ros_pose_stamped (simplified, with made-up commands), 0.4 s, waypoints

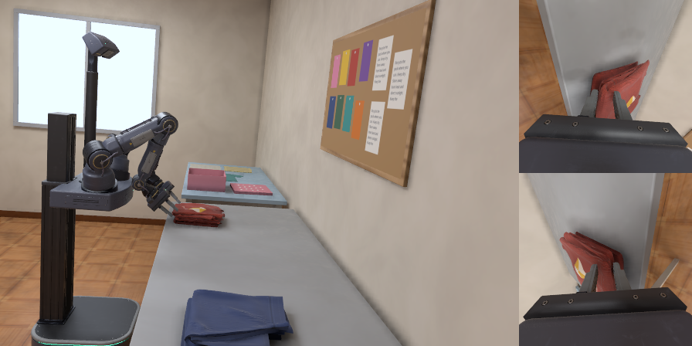R 397 -58 61, 75 17 -64, -65 1 -76, 28. L 396 101 61, 74 -17 -65, 66 0 75, 28. Base. Camera 561 -2178 642, 11 98 -16, 99 -10 10
right_pose: {position: {x: 0.3968, y: -0.0580, z: 0.0614}, orientation: {x: -0.664, y: 0.617, z: -0.236, w: 0.350}}
right_gripper: {position: 0.0281}
left_pose: {position: {x: 0.3963, y: 0.1008, z: 0.0608}, orientation: {x: 0.667, y: 0.616, z: 0.236, w: 0.347}}
left_gripper: {position: 0.0283}
base: {forward: 0.0000, left: 0.0000, turn_left: 0.000}

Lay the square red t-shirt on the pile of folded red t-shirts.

right_pose: {position: {x: 0.3828, y: -0.0583, z: 0.0644}, orientation: {x: -0.666, y: 0.619, z: -0.232, w: 0.345}}
left_pose: {position: {x: 0.3820, y: 0.1003, z: 0.0641}, orientation: {x: 0.668, y: 0.617, z: 0.234, w: 0.344}}
